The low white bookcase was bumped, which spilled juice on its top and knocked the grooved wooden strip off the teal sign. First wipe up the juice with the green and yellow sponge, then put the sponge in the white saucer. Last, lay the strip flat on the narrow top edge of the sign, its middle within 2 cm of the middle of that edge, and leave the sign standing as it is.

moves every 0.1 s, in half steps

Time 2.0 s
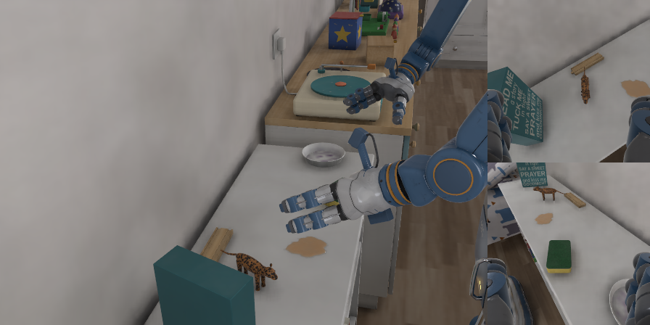C528 R576629547431545443437502578115t500428616i515570617m485570617e639537548 L527612418431552551568521571115t500572616i515429617m485429617e601516377

R500540500e500540500 L500540500e500540500
R500540500e500540500 L500540500e500540500
R500538500e502540499 L500538500e502540499
R502532499e503536497 L502534499e506538500
R502524499e504528494 L502524499e513532500
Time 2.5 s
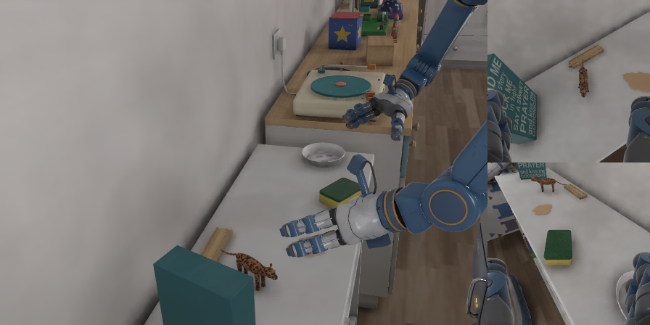C528 R576639547431545443437502578115t500428616i515570617m485570617e639547548 L527622418431552550567521571115t500572616i515429617m485429617e602527377

R500514500e503516497 L500512500e508520499
hold
hold
hold
hold
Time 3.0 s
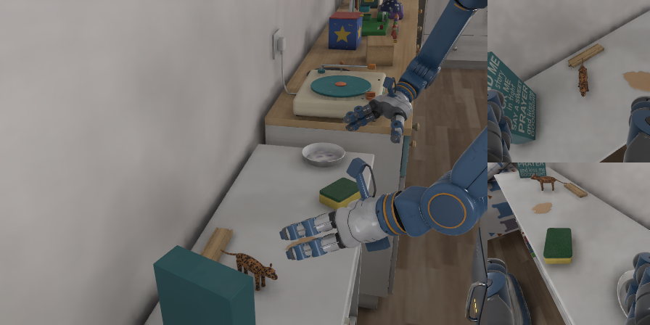C528 R576641548431545443437502578115t500428616i515570617m485570617e640549548 L527623418431552551567521571115t500572616i515429617m485429617e603529377

hold
R488500479506498498500t500504500i500495500m500495500
R472500459512494493500t500510500i500489500m500489500
R460504442520492491500t500511500i500488500m500488500
R452516434524490489500t500511499i500490499m500490499
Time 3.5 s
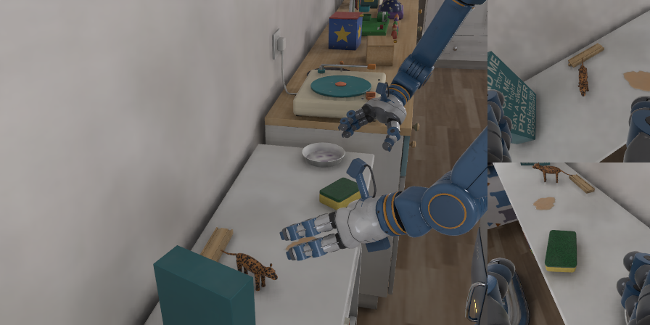C528 R571641540435553445435498576103t500436617i515561618m485561618e638546544 L527623418431552550567521571115t500572616i515429617m485429617e603529377

R451530437524490489500t500502500i500500499m500500499
R456542444524490489500t500509501i500494501m500494501
R466546459520490491500t500503500i500498500m500498500
R478540476514492493500t500507501i500494501m500494501
R490524489509496495500t500499499i500500499m500500499
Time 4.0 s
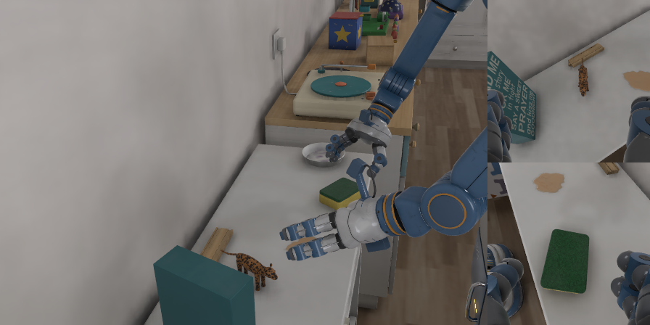C528 R560652526446569452427490568087t500445617i515555618m485555618e627548540 L527623418431552550567521571115t500572616i515429617m485429617e603529377

R499506496504500499500t500502500i500498500m500498500
Rt500508500i500493500m500493500
Rt500499500i500501500m500501500
R497504499t500497499
R488520491t500495499i500503499m500503499
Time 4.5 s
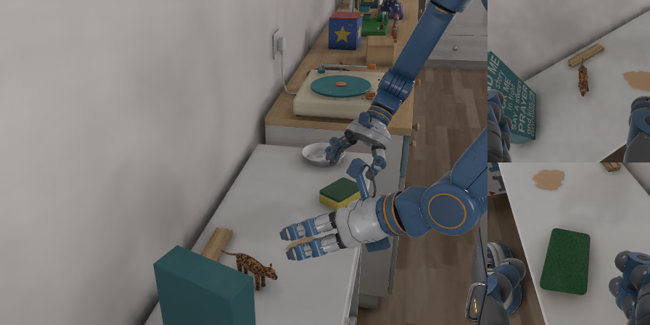C528 R560653526446570452427490568084t500446617i515553618m485553618e627548540 L527623418431552550567521571115t500572616i515429617m485429617e603529377

R481536483
R479544482
R482546485i500501500m500501500
R487544488
R490538491
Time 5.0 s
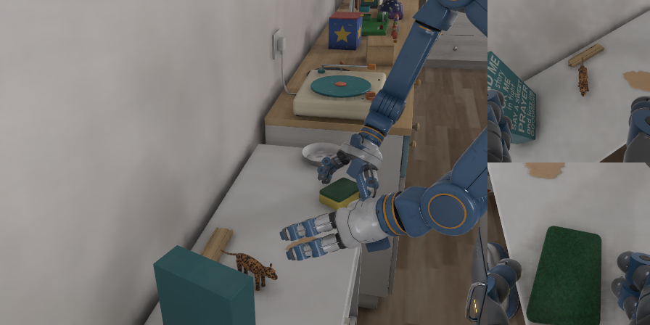C528 R555665521446569452427490568089t500444616i515555617m485555617e620558544 L527623418431552550567521571115t500572616i515429617m485429617e603529377

R494522496
R499506498
hold
Rt500503500i500497500m500497500
Rt500508500i500491500m500491500
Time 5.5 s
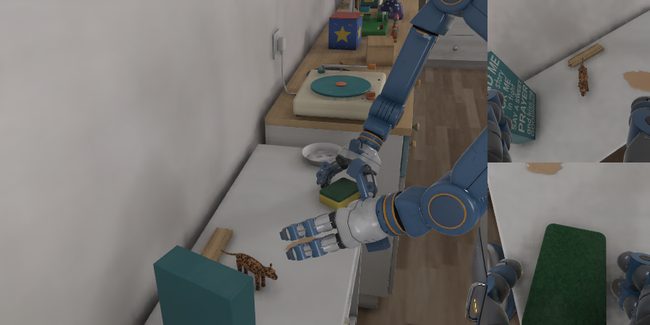C528 R554667521446569452427490568088t500444616i515555617m485555617e618560545 L527623418431552550567521571115t500572616i515429617m485429617e603529377

Rt500512500i500488500m500488500
Rt500512500i500488500m500488500
Rt500512500i500488500m500488500
hold
Rt500503500i500498500m500498500
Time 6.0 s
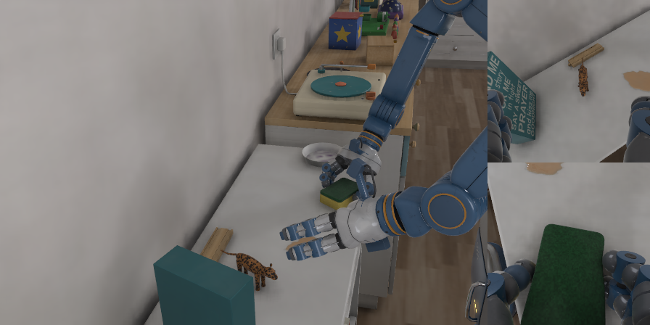C528 R554667521446569452427490568059t500459616i515540618m485540617e618560545 L527623418431552550567521571115t500572616i515429617m485429617e603530377

Rt500505499i500495499m500496499
R500496500t500507498i500494499m500494499
R500480500
R500462500t500506499i500495499
R501454502t500506499i500495499m500495499
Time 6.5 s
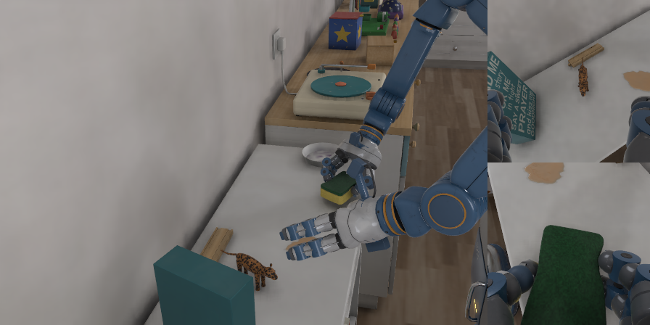C528 R554662521446569452427490568051t500463615i515537617m485537617e620557544 L527623418431552550567521571115t500572616i515429617m485429617e603530377

R502458499m500495499
R502474499i500495499m500495499
Rt500505500
Ri500496500m500495500
Ri500496500
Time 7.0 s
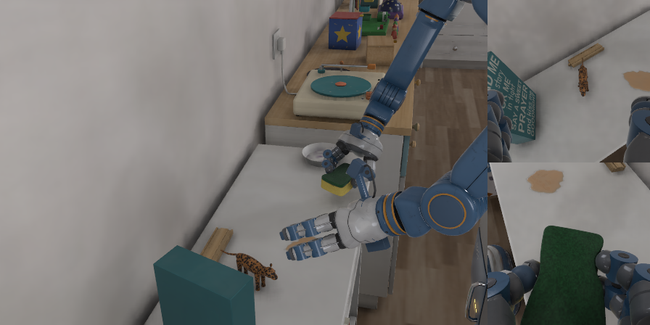C528 R554657521446570452427490568047t500465615i515534616m485535617e622552541 L527623418431552550567521571115t500572616i515429617m485429617e603530377

Rt500504499
R487500488500498500500t500503499
R465500468500492500500t500502500i500498500
R445502450500488500500t500501500i500499500m500497500
R432502436500486500500m500498500
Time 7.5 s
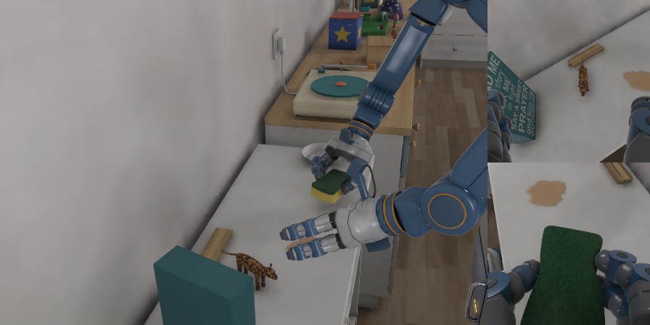C528 R547657515449569450424490564046t500465616i515534617m484535617e616554539 L527623418431552550567521571115t500572616i515429617m485429617e603529377

R424502428500484500500t500501500e433520456
R424504426500482500500i500499500
R424504426500482500500t500501500
R426506425500482500500
R430512426501482502500i500499500m500498500
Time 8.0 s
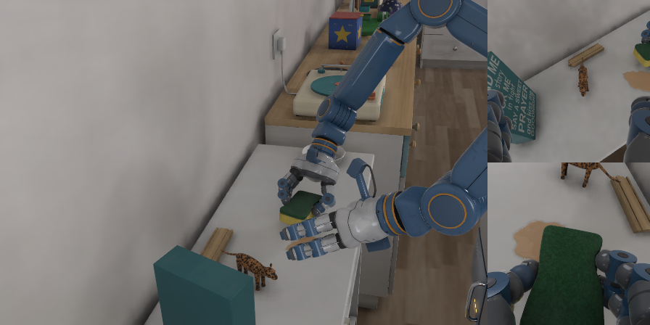C528 R525659492460570441413490548048t500464616i515534618m484535618e598561526 L527623418431552550567521571115t500572616i515429617m485429617e603529377

R437520427501484502500
R460530442500488500500
R488540468
R517534481 L502500499
R535516481
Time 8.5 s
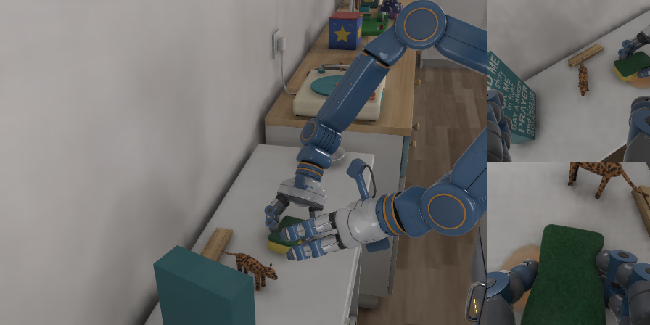C528 R520667480464570438410490542049t500464616i515535618m485536618e589571519 L527623418431552550567521571115t500572616i515429617m485429617e603530377

R545504473m500498499
R549502471e516482513
R549500471
R549500471
R547500476
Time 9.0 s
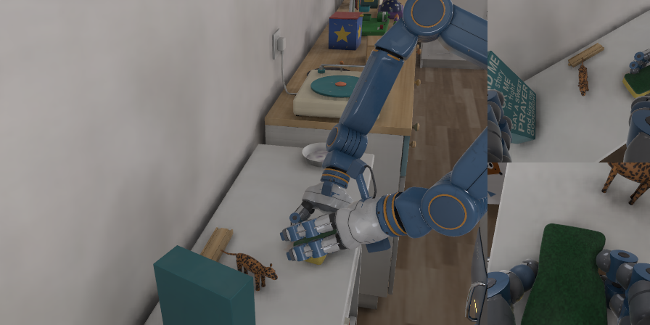C528 R533668473463570438410490542049t500464616i516535618m485536618e594567524 L527623418431552551567521571115t500572616i515429617m485429617e603529377

R545500483
R522500496
R486502514
R460502525
R453500528
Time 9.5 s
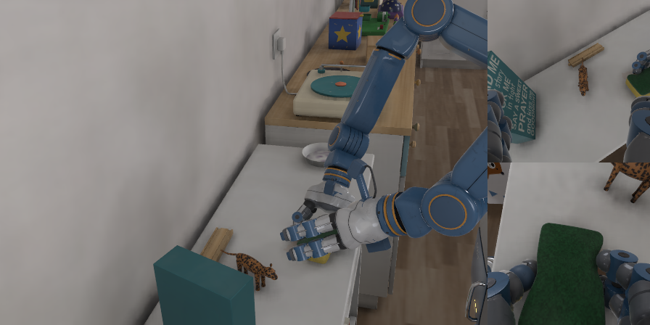C528 R533668474464569438410490542049t500463616i516535618m485536618e595567525 L527623418431552550567521571115t500572616i515429617m485429617e603529377

R453500530
R453500530
R455500527
R456500525
R468500518
